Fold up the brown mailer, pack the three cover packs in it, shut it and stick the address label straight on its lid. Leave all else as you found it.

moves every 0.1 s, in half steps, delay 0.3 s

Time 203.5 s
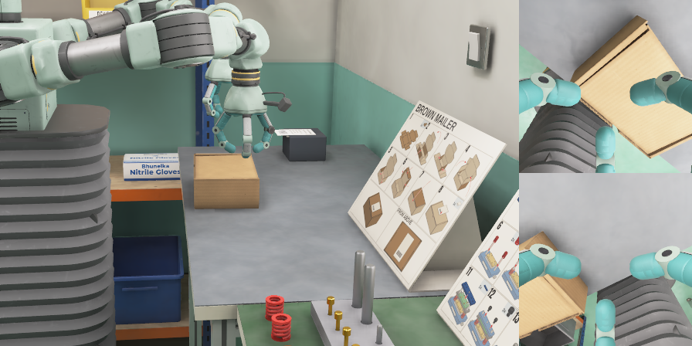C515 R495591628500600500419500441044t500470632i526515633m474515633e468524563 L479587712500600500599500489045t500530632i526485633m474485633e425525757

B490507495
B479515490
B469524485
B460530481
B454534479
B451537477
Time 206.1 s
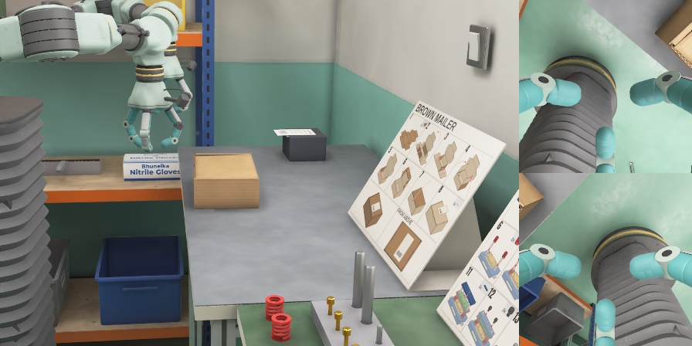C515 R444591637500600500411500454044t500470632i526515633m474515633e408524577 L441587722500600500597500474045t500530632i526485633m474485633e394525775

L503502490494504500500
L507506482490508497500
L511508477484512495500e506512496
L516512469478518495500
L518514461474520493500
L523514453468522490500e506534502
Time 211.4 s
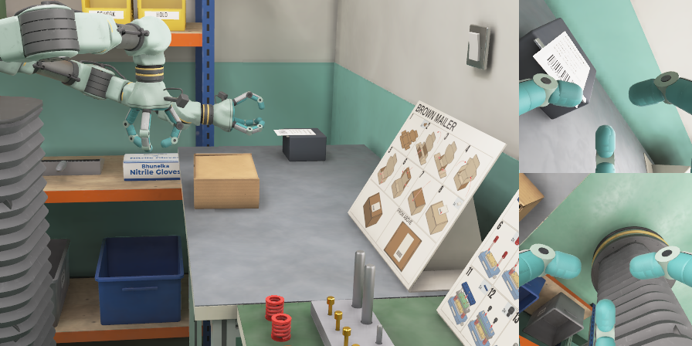C515 R444591637500600500411500454044t500470632i526515633m474515633e408524577 L506600771599505514505400501040t500529632i524486633m476486633e382577782

Lt500495497i491505495m509506495
L498500500t500500499i498501499m502502499
Lt500496499i495503498m505503498
Lt500501502i504497503m496497503
L500496498m496497502
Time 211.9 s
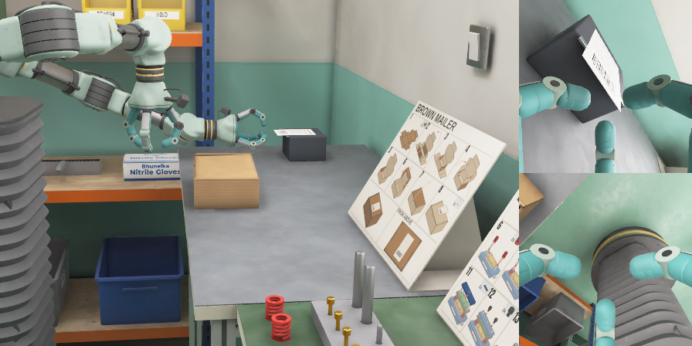C515 R444591637500600500411500454044t500470632i526515633m474515633e408524577 L508611777599505514505400501023t500522631i516491630m484491630e383585777

L514498501
L530500502502500502500
L538500504
L536498504
L532498504
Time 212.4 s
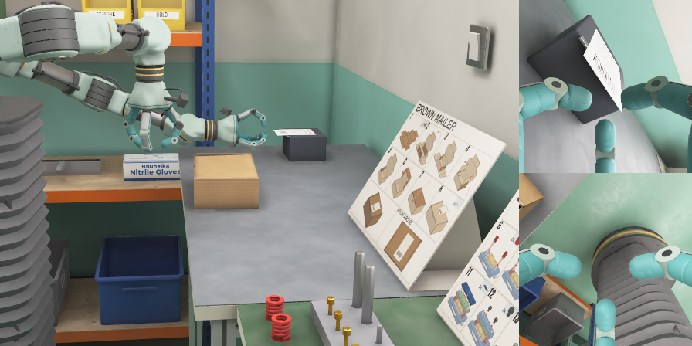C515 R444591637500600500411500454044t500470632i526515633m474515633e408524577 L509612777599505514505400501028t500522632i519489632m481489632e384585775

L526494501
L514494499
hold
L496494498
hold
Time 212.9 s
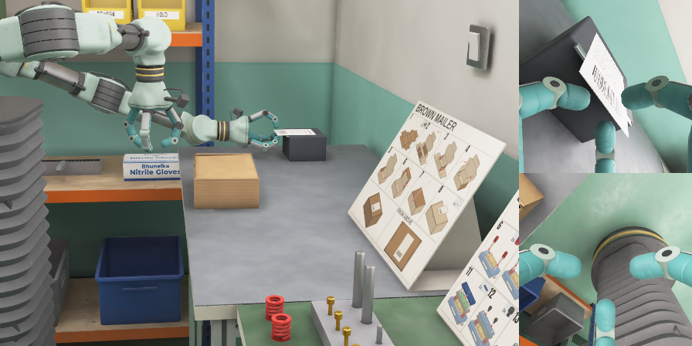C515 R444591637500600500411500454044t500470632i526515633m474515633e408524577 L517613778599505514506400500029t500523632i519489633m481488632e393584765

hold
Lt500495500i496502500m503502500
Lt500494500i496503500m504503500
Li496503500
Lt500496500i496503500m504502500
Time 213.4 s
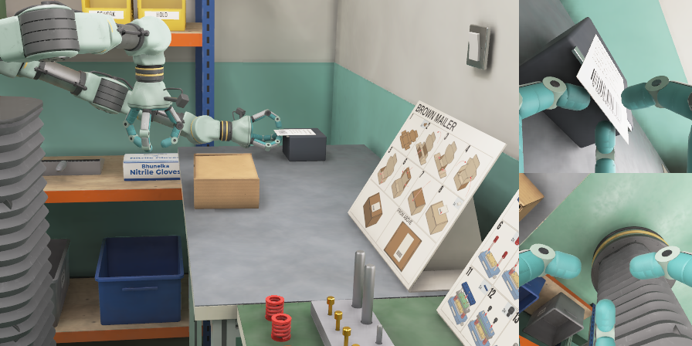C515 R444591637500600500411500454044t500470632i526515633m474515633e408524577 L519612778599506514506400500028t500522632i519489633m481489632e394583763

Lt500497500i496503500m504502500
Lt500497500i495502500m504502500
Lt500496500i495502500m504502500
Lt500496500i495502500m504502500
Lt500496500i495503500m504502500
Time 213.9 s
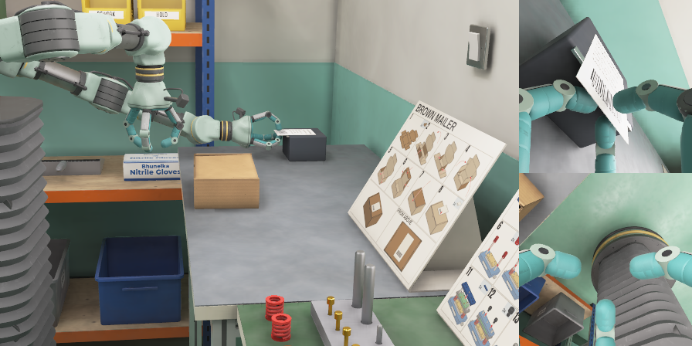C515 R444591637500600500411500454044t500470632i526515633m474515633e408524577 L519612778599506514506400500015t500515632i513493633m486492632e394583763

Lt500496500i495503500m504503500
Lt500496500i495503499m504503500
Lt500501500m504503500
Lt500499499i498502498m501500499
Lt500495497i494504495m505503496
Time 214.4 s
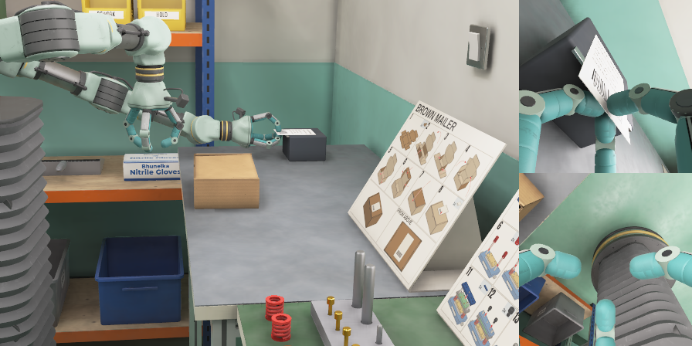C515 R444591637500600500411500454044t500470632i526515633m474515633e408524577 L519612778599506514506400500003t500510633i507495633m492495633e394583763

Lt500491494i489506490m510505491
Lt500489493i486508488m513507489
L494494496i487508488
hold
hold
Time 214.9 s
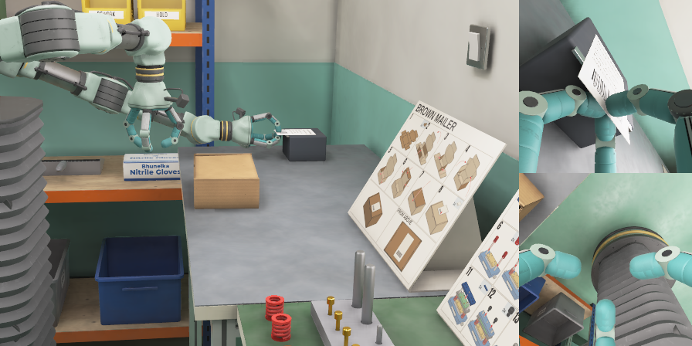C515 R444591637500600500411500454044t500470632i526515633m474515633e408524577 L519612778599506514506400500000t500509632i505496633m494496632e394583763

hold
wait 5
R537500518507498490500 L494486496
R578504538511498479500 L492476496
R605508552515498473500 L490454495
R609508554516498471500 L484436493
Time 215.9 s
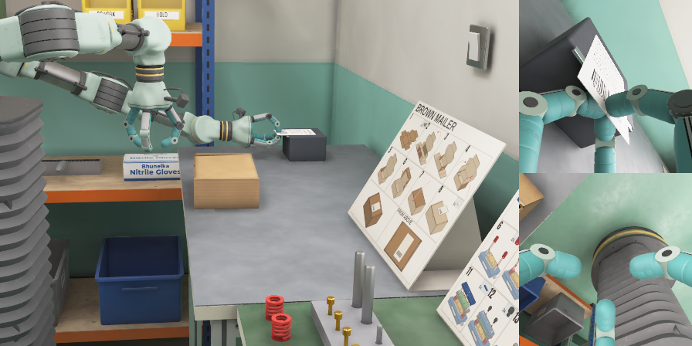C515 R444591637500600500411500454044t500470632i526515633m474515633e408524577 L519612778599506514506400500000t500508632i505496633m494496632e394583763

R601506552515498473500 L475426477
R594506547515498473500 L466432458
R592506547515496473500 L459448436500502500500
R600508547516496471500 L455468413
R607510552516496471500 L452484393500502502500
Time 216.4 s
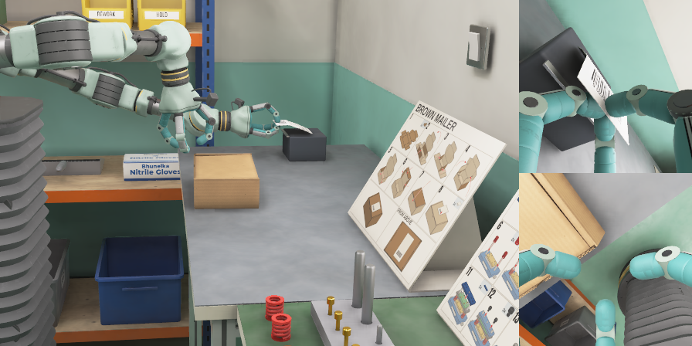C515 R467593649519598511414522454044t500470632i526515633m474515633e413531587 L516602776599505515505400500000t500508632i505496633m494496632e389578774

R613510554518498469500 L450494385
R596506547515498473500 L450496383500502502500
R557504527 L450494383
L450494383
L448494383500502500500
